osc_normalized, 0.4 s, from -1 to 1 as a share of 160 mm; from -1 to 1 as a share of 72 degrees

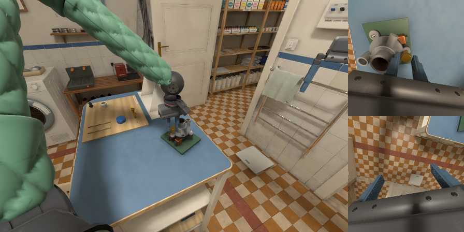R 598 -189 1215, 0 0 -100, 24 97 0, 110. L 564 252 966, 0 0 -100, -75 66 0, 28. Base. Head 26 36. Camera 140 38 1373, 73 35 -59, 44 -90 0

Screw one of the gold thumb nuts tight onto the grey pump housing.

[0.000, -0.006, -0.001, 0.000, 0.000, 0.000, -1.00, -0.001, -0.004, 0.001, 0.002, 0.001, 0.474, 0.79, 0.000, 0.000, 0.000, 0.000, 0.000]
